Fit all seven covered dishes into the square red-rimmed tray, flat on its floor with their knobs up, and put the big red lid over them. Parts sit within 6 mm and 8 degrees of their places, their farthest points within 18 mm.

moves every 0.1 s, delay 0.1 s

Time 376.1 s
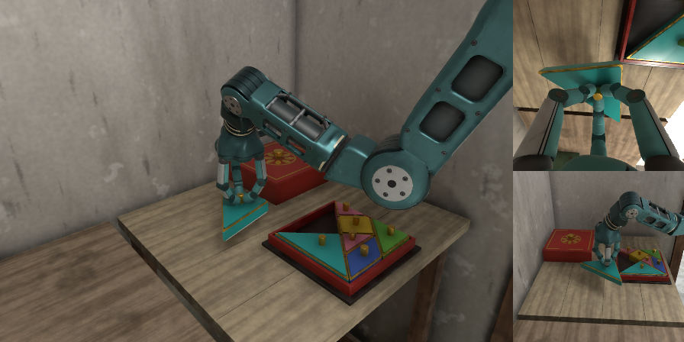C525 R490592420498600502520502402009t500487652i510506652m489506652e548558370

R528498502499519500500i482488487m519487487
R528498502500519500500i482488487m519487487
R528499502500519500500i482488487m519487487
R528500502500518500500i482488488m519487487
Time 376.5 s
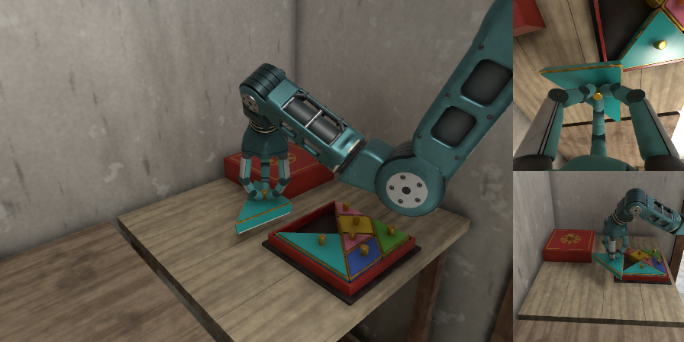C525 R502592421498600502492502400009t500487652i510506652m489506652e553560369

R528502502500518500500i482488488m519487487
R528503502500519500500i482488488m519487487
R528505502500519500500i482488487m519486487
R527506502500518501500i482488487m518486487
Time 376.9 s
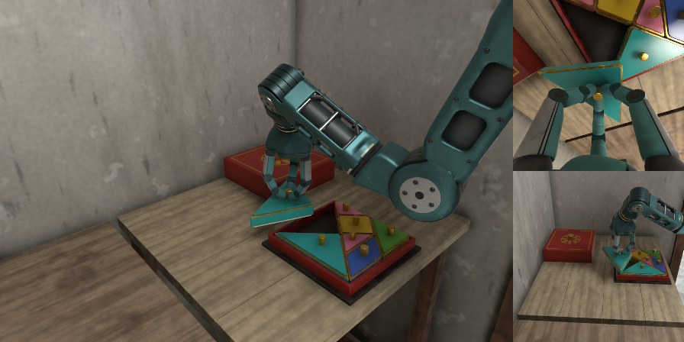C525 R515593422498600503464502407009t500487652i510506652m489506652e558561368

R526506501500517500500i482488487m518486487
R524506501500516500500i482488488m518486487
R519506501500513500500i482488488m518486487
R513506501500509500500i482488488m518486487
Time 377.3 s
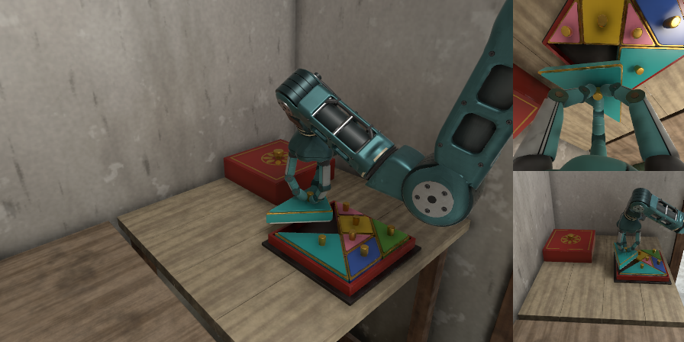C525 R526596423498600503441501419009t500487652i510506652m489506652e563563367

R508505501500505500500t500517491i482488488m518486487
R504504500500502500500i482488488m518486487
Ri482488488m518486487
Ri482488488m518486487
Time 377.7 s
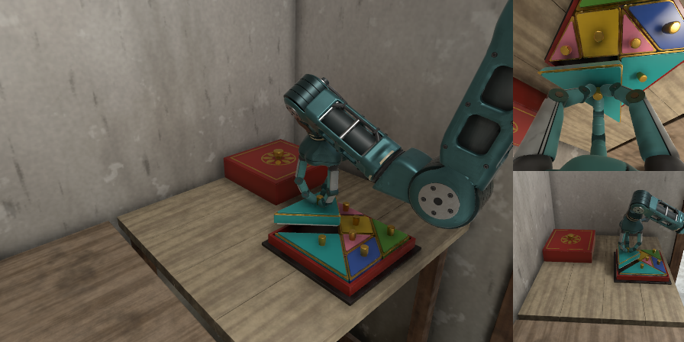C525 R530598424498600503433501425009t500487652i510506652m489506652e565563366

Ri482487488m518486487
Ri482487488m518486487
Ri482487488m518486487
R500500500i482487487m518485487
R500502499501501499500i483487487m518485487
R500504499i483487487m518485487
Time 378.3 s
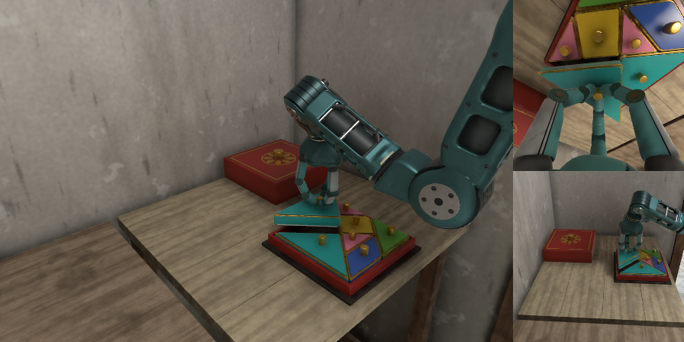C525 R530598424498600504433501425009t500487652i510506652m489506652e565563366

R500506499501501499500i483487488m518485487
R500508499i483487488m518485487
R500510499i483487488m518485487
R500511500i483487488m518485487
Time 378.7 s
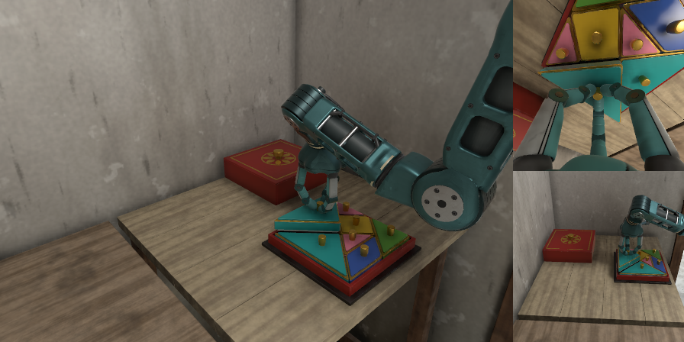C525 R530602423499600505432503426009t500487652i510506652m489506652e565563365

R501511500i483487488m518485487
R501510500i483487488m518485487
R500509500i483487488m518485487
R500507500i483487488m517485487
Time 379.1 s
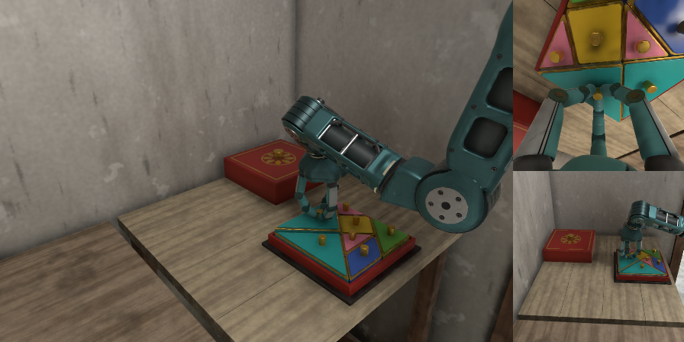C525 R530607423499600505432503426009t500487652i510506652m489506652e566564364

R500504500i483487488m517485487
Ri483487488m517485487
R500500499i483487488m517484487
Ri483487488m517484487
Ri483487488m517484487
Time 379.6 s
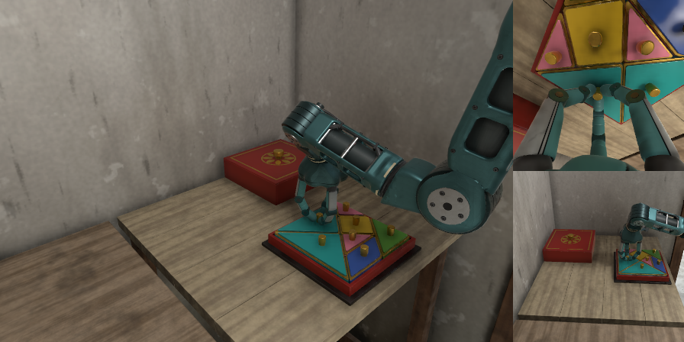C525 R530609423499600505432503426009t500487652i510506652m489506652e567564364

R500501500t500513493i487490491m514489490
R500500500t500504498i495496497m505496497
Rt500499500i501500500m499500500
Rt500499500
R500499500t500498500i501501500m499501500
R500496500t500498500i502501500m498501500
R500491501t500495500i506503500m495503500
R500488502500499500500t500489500i511506500m490506500
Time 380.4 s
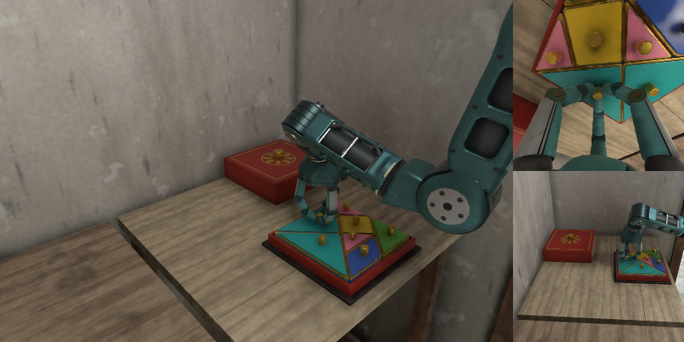C525 R530608423499600505432503426014t500484652i513507652m487508652e566564364

R499487505500498500500t500484500i514508500m486508500
R497488514500495500500t500486500i514508500m487508500
R495489525500491499500t500491500
R493493534500487499500m495503500
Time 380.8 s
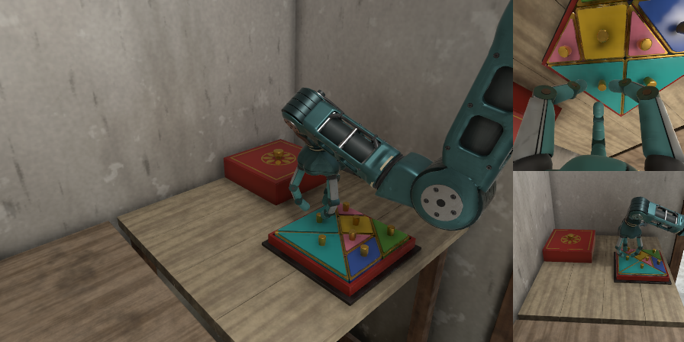C525 R530602426499600505435503424043t500469652i525515652m474515652e565563366

R492496539499485499500
R492497540499485500500
R493498538500486500500
R494499531501489500500
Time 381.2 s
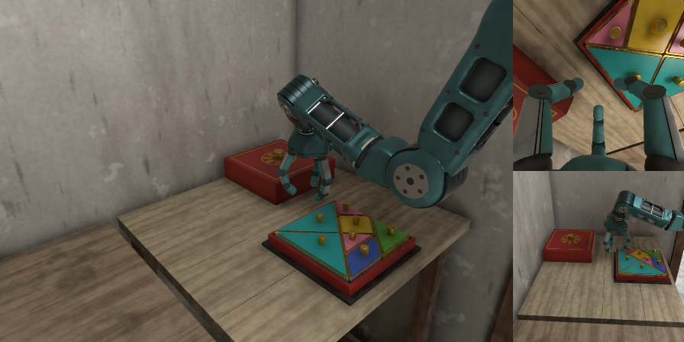C525 R526600442500600503453502412054t500465652i530518652m470518652e559560376

R495499523501491500500
R497499513
R499500506500498500500
R500500502
